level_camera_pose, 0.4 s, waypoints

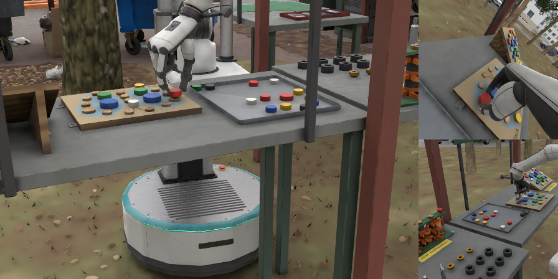R -103 426 1557, 0 100 -1, -77 0 -63, 20, tips 21 38 177, 21 94 178, 9 64 89, -14 60 80, -31 60 72. Camera 483, -1 35 94, 100 1 0
R474606639500600499423500437020t500500500i500500500m500500500r500500500l500500500

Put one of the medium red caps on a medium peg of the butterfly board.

R474609639500600499423500437005t501507499i501493499l501500500
